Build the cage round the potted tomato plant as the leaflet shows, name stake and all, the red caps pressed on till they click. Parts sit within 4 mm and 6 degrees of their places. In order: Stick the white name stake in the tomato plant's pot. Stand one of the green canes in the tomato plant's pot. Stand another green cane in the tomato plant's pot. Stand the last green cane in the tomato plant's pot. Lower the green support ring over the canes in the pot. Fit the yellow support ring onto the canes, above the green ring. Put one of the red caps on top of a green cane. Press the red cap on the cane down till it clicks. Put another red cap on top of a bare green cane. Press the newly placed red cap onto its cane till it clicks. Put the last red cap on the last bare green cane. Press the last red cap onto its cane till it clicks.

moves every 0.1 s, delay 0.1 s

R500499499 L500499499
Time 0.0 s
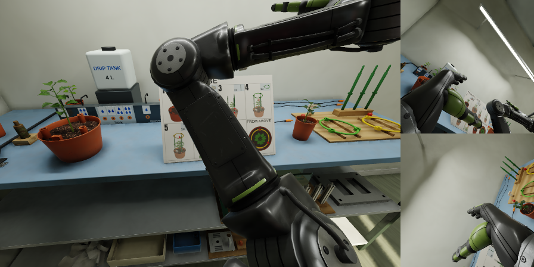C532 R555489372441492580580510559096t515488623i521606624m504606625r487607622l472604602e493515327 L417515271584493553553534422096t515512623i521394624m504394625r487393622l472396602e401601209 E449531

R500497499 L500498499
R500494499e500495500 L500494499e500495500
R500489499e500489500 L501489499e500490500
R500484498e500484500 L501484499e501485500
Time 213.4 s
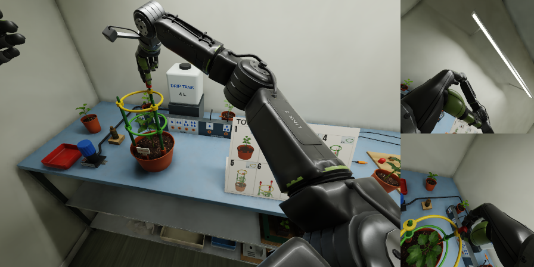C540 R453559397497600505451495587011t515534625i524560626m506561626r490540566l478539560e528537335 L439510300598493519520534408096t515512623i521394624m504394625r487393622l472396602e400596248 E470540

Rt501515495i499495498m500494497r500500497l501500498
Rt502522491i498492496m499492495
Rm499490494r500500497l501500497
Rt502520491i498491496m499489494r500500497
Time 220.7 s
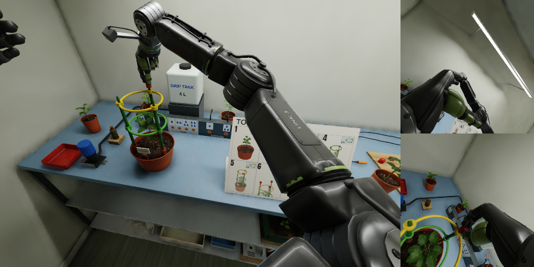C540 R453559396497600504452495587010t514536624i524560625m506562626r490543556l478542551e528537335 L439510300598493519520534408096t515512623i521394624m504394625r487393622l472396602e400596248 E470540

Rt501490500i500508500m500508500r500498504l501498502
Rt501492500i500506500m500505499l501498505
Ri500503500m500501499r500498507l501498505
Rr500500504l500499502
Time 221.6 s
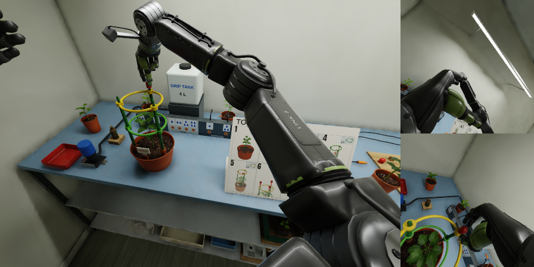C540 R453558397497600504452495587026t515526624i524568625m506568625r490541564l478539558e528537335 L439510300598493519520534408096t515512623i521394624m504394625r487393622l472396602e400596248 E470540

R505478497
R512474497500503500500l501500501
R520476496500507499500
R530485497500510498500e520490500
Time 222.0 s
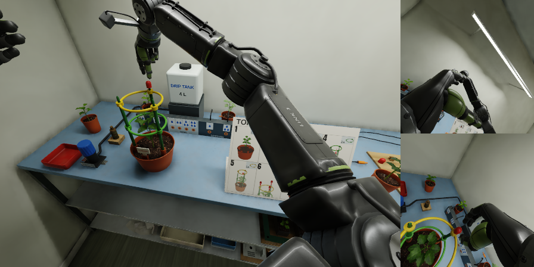C540 R455550396497600504453495588026t515526624i524568625m507568625r490541566l478539559e528533334 L439510300598493519520534408096t515512623i521394624m504394625r487393622l472396602e400596248 E470540

R538494496500512498500
R541501497499513499500
R540506497499514498500
R538510496499513498500
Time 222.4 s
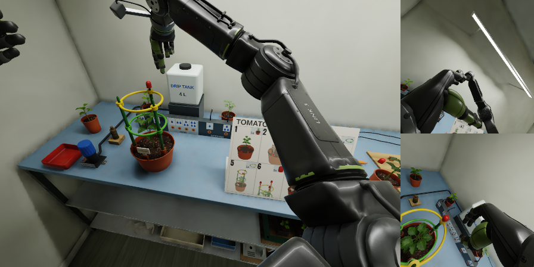C540 R470547395500600504469496595026t515526624i524568625m507568625r490541566l479539560e539531335 L439510300598493519520534408096t515512623i521394624m504394625r487393622l472396602e400596248 E470540

R537512496499513498500
R537513496499513498500
R537512496499512498500
R537512496499512498500
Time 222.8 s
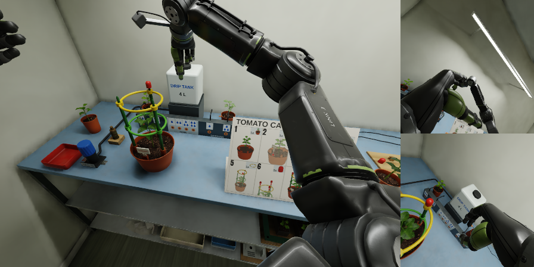C540 R486552394503600503488498599026t515526624i524568625m507568625r490541566l479539560e551534337 L439510300598493519520534408096t515512623i521394624m504394625r487393622l472396602e400596248 E470540

R535512497499512498500
R529509497499510499500e517502498
R521506497500507499500
R512502497500504499500
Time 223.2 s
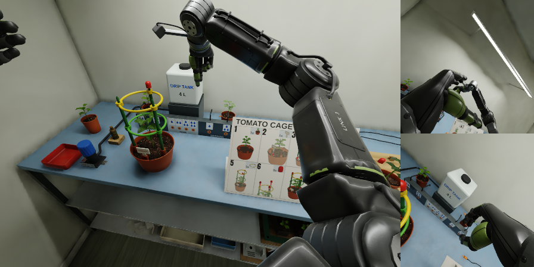C540 R501558393505600501505499600026t515526624i524568625m507568625r490541566l479539560e561537336 L439510300598493519520534408096t515512623i521394624m504394625r487393622l472396602e400596247 E470540

R505500498
hold
hold
hold
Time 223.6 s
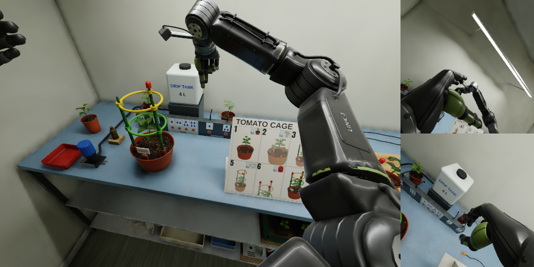C540 R504559393506600501509499600026t515526624i524568625m507568625r490541566l479539560e564537336 L439510301598493519520534408096t515512623i521394624m504394625r487393622l472396602e400596248 E470540

hold
B499499500
B497495500
B493489500
B489483500
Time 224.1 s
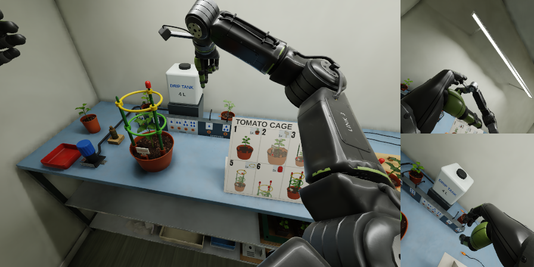C540 R504558393506600501509499600026t515526624i524568625m507568625r490541566l479539560e564537336 L439510300598492519520534408096t515512623i521394624m504394625r487393622l472396602e400596248 E470540

B486477500
B483472500
B479467500
B476463500
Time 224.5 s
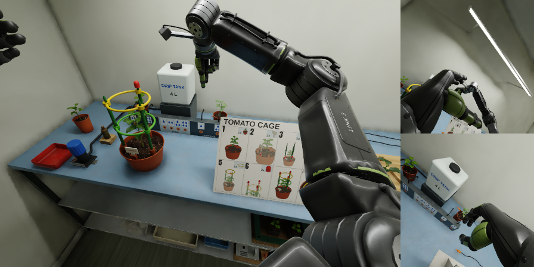C540 R505558392506600501509499600026t515526624i524568625m507568625r490541566l479539560e563537336 L439510300598493519520534408096t515512623i521394624m504394625r487393622l472396602e398596248 E470540

B474458500
B472454500
B469450500
B467447500
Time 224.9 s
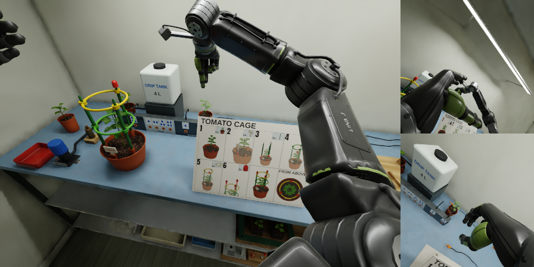C540 R504558392506600501509499600026t515526624i524568625m507568625r490541566l479539560e562537336 L439510300598493519520534408096t515512623i521394624m504394625r487393622l472396602e398596248 E470540

B465444500
B463442500
B462441500
B461439500
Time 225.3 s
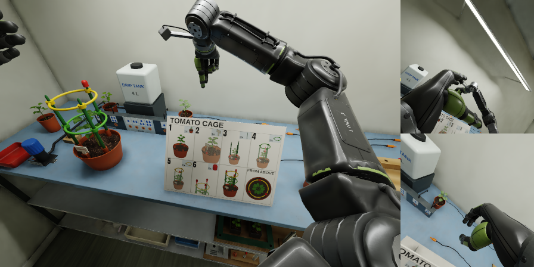C540 R504558392506600501509499600026t515526624i524568625m507568625r490541566l479539560e560537336 L439510300598493519520534408096t515512623i521394624m504394625r487393622l472396602e396596248 E470540

B461438500
B462438500
B462438500
B462439500
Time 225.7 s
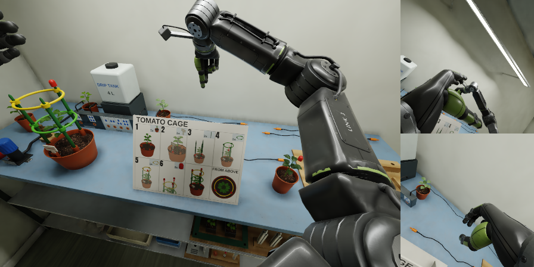C540 R504558393506600501509499600026t515526624i524568625m507568625r490541566l479539560e560537336 L439510300598493519520534408096t515512623i521394624m504394625r487393622l472396602e396596248 E470540

B463441500
B464443500
B465445500
B467448500
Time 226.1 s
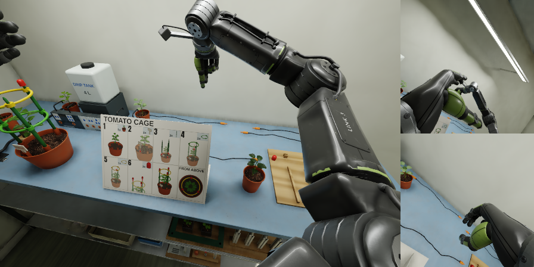C540 R504559393506600501509499600026t515526624i524568625m507568625r490541566l479539560e560537336 L439510300598493519520534408096t515512623i521394624m504394625r487393622l472396602e396596248 E470540

B470452500
B472455500
B475459500
B477464500
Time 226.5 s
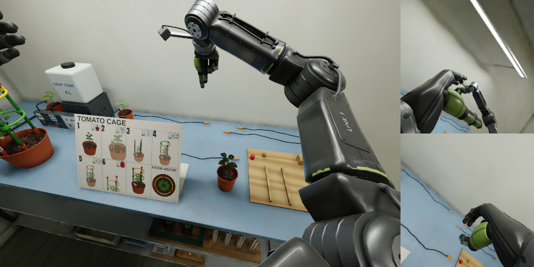C540 R504559393506600501509499600026t515526624i524568625m507568625r490541566l479539560e560537336 L439510301598493519520534408096t515512623i521394624m504394625r487393622l472396602e397596248 E470540

B480469500
B484474500
B487479500
B491485500
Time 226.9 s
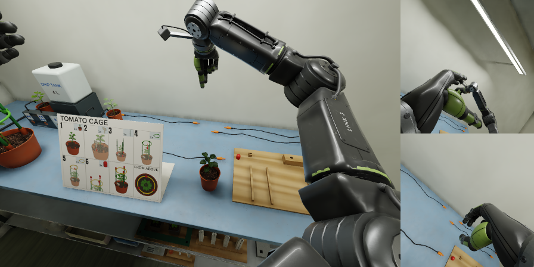C540 R504558393506600501509499600026t515526624i524568625m507568625r490541566l479539560e561537336 L438510300598493519520534408096t515512623i521394624m504394625r487393622l472396602e398596248 E470540

B494491501
hold
hold
hold
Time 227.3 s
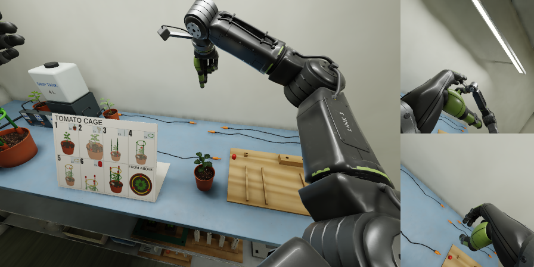C540 R503559393506600501509499600026t515526624i524568625m507568625r490541566l479539560e562537336 L438510301598493519520534408096t515512623i521394624m504394625r487393622l472396602e399596247 E470540

hold
hold
hold
hold
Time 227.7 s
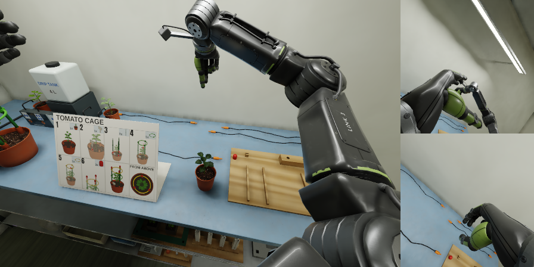C540 R504558393506600501509499600026t515526624i524568625m507568625r490541566l479539560e564537336 L439510300598493519520534408096t515512623i521394624m504394625r487393622l472396602e400596248 E470540

hold
hold
R505502497500502500500
R513505496500504500500
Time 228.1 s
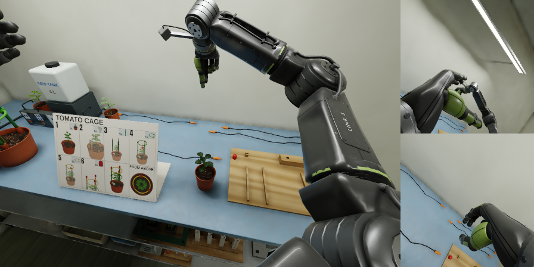C540 R504559393506600501509499600026t515526624i524568625m507568625r490541566l479539560e564537336 L439510300598493519520534408096t515512623i521394624m504394625r487393622l472396602e400596248 E470540

R524511495500506499500
R533516494500508499500
R538520494499511499500
R540521495499512498500
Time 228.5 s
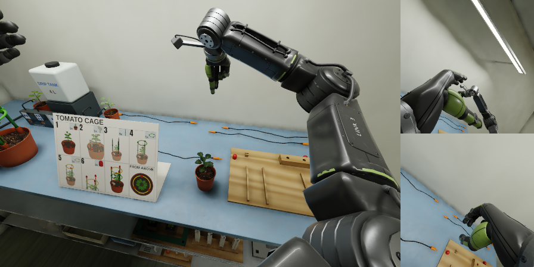C540 R516564391507600500519499598026t515526624i524568625m507568625r490541566l479539560e571540334 L439510300598493519520534408096t515512623i521394624m504394625r487393622l472396602e400596248 E470540

R540523495499512498500
R539523496499512498500
R538523497500512498500
R537523497500512498500e521507489
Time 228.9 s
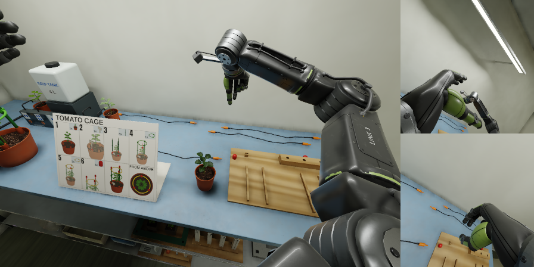C540 R533575390509600497537499593026t515526624i524568625m507568625r490541566l479539560e582546331 L439510301598493519520534408096t515512623i521394624m504394625r487393622l472396602e400596248 E470540

R536524497499512499500
R536523498499512499500
R536524499500512498500
R535524499500512498500
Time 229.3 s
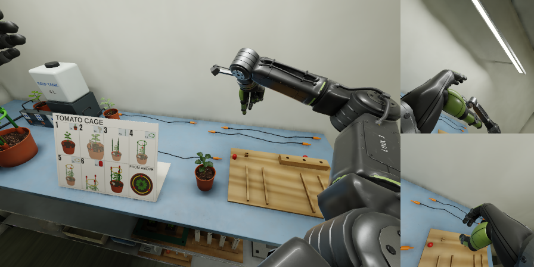C540 R549586389510599495553499585026t515526624i524568625m507568625r490541566l479539560e591549326 L439510301598493519520534408096t515512623i521394624m504394625r487393622l472396602e400596248 E470540

R534524499499512498500
R535525499499513498500
R538527499500514498500
R540528499500515498500
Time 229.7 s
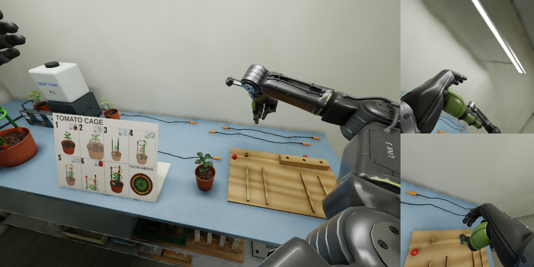C540 R564597389512599491568498573026t515526624i524568625m507568625r490541566l479539560e596553322 L439510301598493519520534408096t515512623i521394624m504394625r487393622l472396602e400596248 E470540

R542529499499515498500
R543529499499515498500
R542528498500516498500
R542527497500516498500
